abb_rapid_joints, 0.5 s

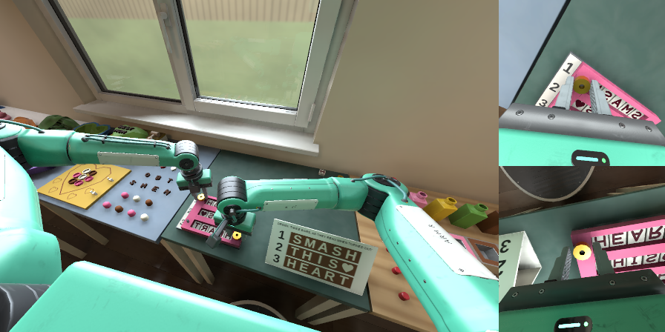R joints 74 2 -90 111 -105 95 113, 359 112 54, -1 -1 -100, 8 100 -1, 36. L joints 100 61 -117 122 84 -72 84, 475 290 56, 2 -1 -100, 37 -93 1, 27. Torso joints 591. Base. Camera 136 20 586, 71 16 -69, 22 -97 0
T_ROB_R: MoveAbsJ [73.7,2.0,-90.5,111.0,-105.4,95.2,113.0], vmax, fine, tool0;
T_ROB_R: g_MoveTo 36.4;
T_ROB_L: MoveAbsJ [100.5,60.5,-116.7,122.2,83.9,-71.7,83.6], vmax, fine, tool0;
T_ROB_L: g_MoveTo 26.9;
Set_torso [590.7];
Set_base [0.0,0.0,0.0];

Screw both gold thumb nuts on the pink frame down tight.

T_ROB_R: MoveAbsJ [79.3,1.7,-94.7,111.0,-101.5,89.7,46.3], vmax, fine, tool0;
T_ROB_L: MoveAbsJ [101.5,60.5,-117.7,122.4,84.3,-71.6,15.3], vmax, fine, tool0;
T_ROB_L: g_MoveTo 16.4;
Set_torso [588.8];
Set_base [-0.1,-0.1,0.0];
